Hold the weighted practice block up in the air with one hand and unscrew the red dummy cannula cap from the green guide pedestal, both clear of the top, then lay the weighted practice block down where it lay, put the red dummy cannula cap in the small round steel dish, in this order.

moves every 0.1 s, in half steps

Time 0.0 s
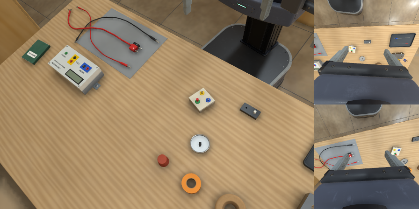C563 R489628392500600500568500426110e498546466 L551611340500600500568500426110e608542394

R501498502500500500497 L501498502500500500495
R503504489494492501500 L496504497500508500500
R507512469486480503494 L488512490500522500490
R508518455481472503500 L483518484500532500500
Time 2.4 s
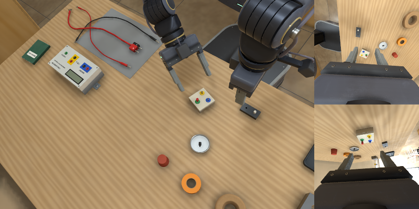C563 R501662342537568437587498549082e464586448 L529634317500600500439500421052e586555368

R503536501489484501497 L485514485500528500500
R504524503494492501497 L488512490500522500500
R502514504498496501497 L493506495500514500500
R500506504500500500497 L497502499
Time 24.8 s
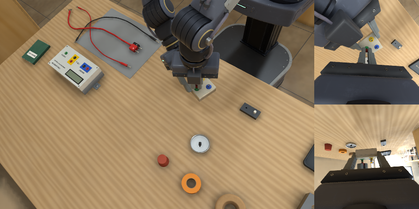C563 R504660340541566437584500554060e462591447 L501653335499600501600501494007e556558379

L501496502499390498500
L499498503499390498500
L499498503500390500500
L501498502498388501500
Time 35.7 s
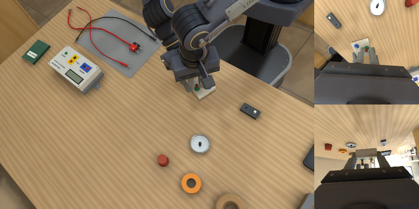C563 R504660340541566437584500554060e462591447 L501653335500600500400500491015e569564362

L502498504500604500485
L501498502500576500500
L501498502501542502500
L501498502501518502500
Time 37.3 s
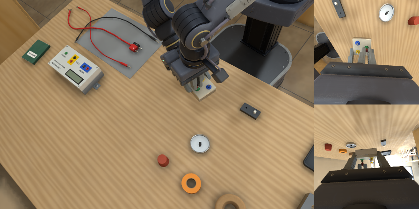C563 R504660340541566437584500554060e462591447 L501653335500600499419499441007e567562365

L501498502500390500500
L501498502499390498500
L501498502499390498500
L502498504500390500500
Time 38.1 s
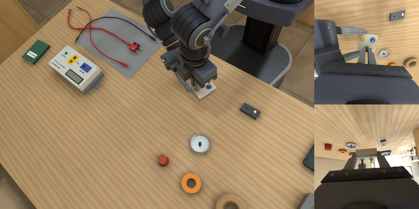C563 R504660340541566437584500554060e462591447 L501653335500600499556499417007e560558374

L501498502500390500500
L502498504500392500500
L502498504500390500500
L502498504498390501500
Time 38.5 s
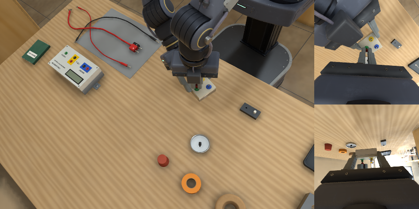C563 R504660340541566437584500554060e462591447 L501653335500600500600500494007e556558379

L501498502497392499500
L501496502500390500500
L499498503500390500500
L501498502500390500500
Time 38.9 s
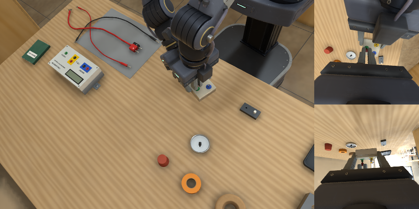C563 R504660340541566437584500554060e462591447 L501653335500600500574500568007e551557384

L501498502498388501500
L501498502498392501500
L502498504499396498510
L501496502500424500508
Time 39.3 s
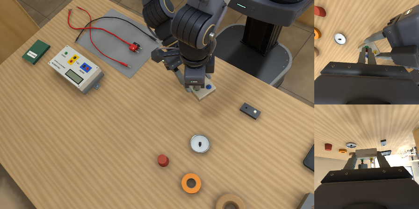C563 R504660340541566437584500554060e462591447 L501653335500600500502500600007e546558389

L499498503500458500500
L501498502500480500500
hold
hold
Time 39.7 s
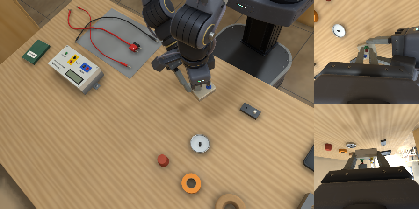C563 R504660340541566437584500554060e462591447 L501653335500600500481500598015e545558391

hold
hold
hold
L501498502500546500500
L502498504500592500500
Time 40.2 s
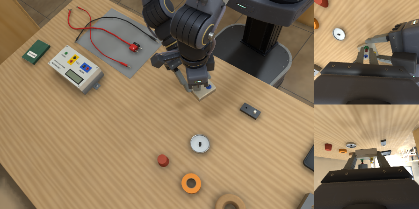C563 R504660340541566437584500554060e462591447 L501653335500600500504500600015e545558390

L501498502500612500500
L501498502500610500500
L501498502500610500500
L501498502500612500500
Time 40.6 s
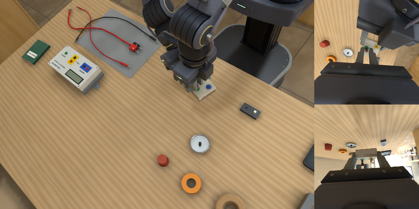C563 R504660340541566437584500554060e462591447 L501653335500600500575500566015e551557384

L501498502500610500500
L501498502500612500500
L502498504500610500500
L501498502500608500500
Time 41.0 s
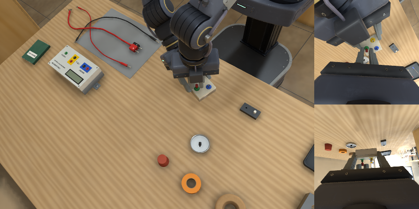C563 R504660340541566437584500554060e462591447 L501653336500600500600500500015e556557379

L501498502500610500500
L501498502502610499500
L502498504502610499500
L501498502500612500500
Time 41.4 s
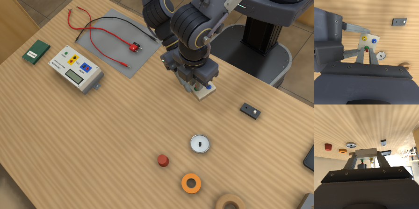C563 R504660340541566437584500554060e462591447 L501653335500600500561500421015e560558374

L501498502500610500500
L501498502500610500500
L501498502500610500500
L502498504500610500500
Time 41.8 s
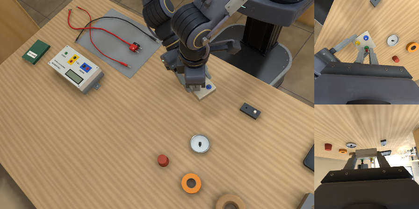C563 R504660340541566437584500554060e462591447 L501653335500600500485500401015e564560370

L502498504500610500500
L501498502500612500500
L501500502500608500500
L499500503500610500500
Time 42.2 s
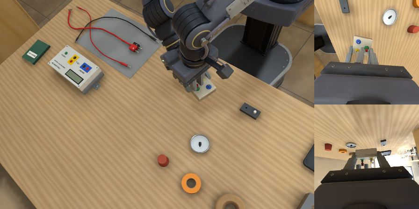C563 R504660340541566437584500554060e462591447 L501653335500600500418500443015e567562365

L502498504500610500500
L501498502500612500500
L501498502500610500500
L499498503500604500485
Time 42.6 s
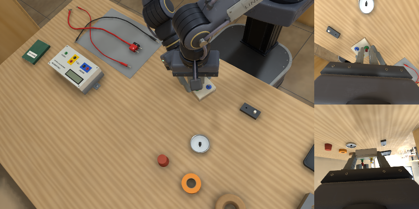C563 R504660340541566437584500554060e462591447 L501652335500600500402500521015e570565361

L501498502500576500500
L501498502500544500500
L501498502500518500500
L500498504
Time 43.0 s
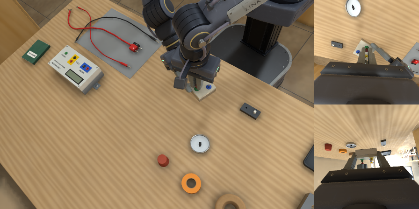C563 R504660340541566437584500554060e462591447 L501653335500600500413500549007e571567359

hold
hold
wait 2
L501498502500454500500
L501498502500410500500
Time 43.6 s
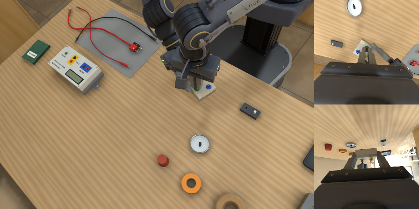C563 R504660340541566437584500554060e462591447 L501653335500600500407500537007e571566360

L499498503500390500500
L500498504500390500500
L502498504499388498500
L502498504499390498500
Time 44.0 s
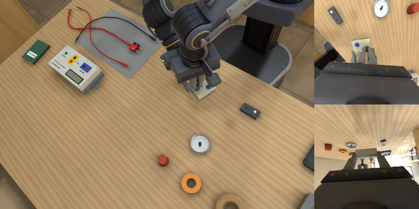C563 R504660340541566437584500554060e462591447 L501652335500600500409500459007e568563364

L501498502500390500500
L501498502498390501500
L501498502499390498500
L500496504500388500500
